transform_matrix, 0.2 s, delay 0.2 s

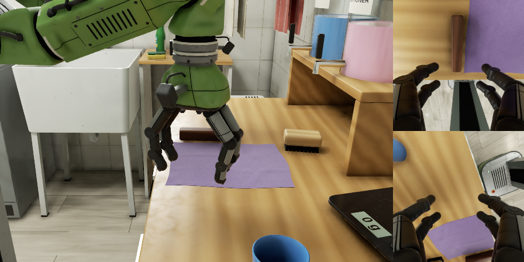R 465 -227 97, -1 0 -100, -93 37 0, 75, tips 18 -48 147, 18 43 147, -18 43 147, -18 -43 147. L 451 89 97, -1 0 -100, 0 -100 0, 75, tips 18 48 147, 18 -43 147, -18 -43 147, -18 43 147. Base. Camera 477 -707 338, -2 93 -37, 100 2 1
right matrix: -0.370 -0.929 -0.006 0.465 -0.929 0.370 -0.003 -0.227 0.005 0.004 -1.000 0.097; gripper: 0.075; thumb: 0.018 -0.048 0.147; index: 0.018 0.043 0.147; middle: -0.018 0.043 0.147; ring: -0.018 -0.043 0.147
left matrix: 1.000 -0.001 -0.010 0.451 -0.001 -1.000 0.001 0.089 -0.010 -0.001 -1.000 0.097; gripper: 0.075; thumb: 0.018 0.048 0.147; index: 0.018 -0.043 0.147; middle: -0.018 -0.043 0.147; ring: -0.018 0.043 0.147
base: 0.000 0.000 0.000

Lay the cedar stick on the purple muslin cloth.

right matrix: -0.056 -0.998 0.000 0.495 -0.998 0.056 0.001 -0.207 -0.001 0.000 -1.000 0.081; gripper: 0.074; thumb: 0.018 -0.046 0.147; index: 0.018 0.046 0.146; middle: -0.018 0.046 0.146; ring: -0.018 -0.046 0.146
left matrix: 1.000 0.000 -0.002 0.486 0.000 -1.000 0.001 0.095 -0.002 -0.001 -1.000 0.082; thumb: 0.018 0.046 0.147; index: 0.018 -0.046 0.146; middle: -0.018 -0.046 0.146; ring: -0.018 0.046 0.146
